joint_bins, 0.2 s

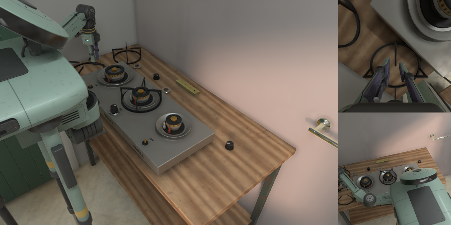R joints -94 103 82 65 -98 -103 75, 528 545 99, 0 0 -100, -74 -67 0, 23. Torso joints 610. Base. Camera 25 -737 840, 47 59 -65, 79 -62 1

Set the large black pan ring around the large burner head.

125 123 129 136 131 131 124 49 128 128 128 128
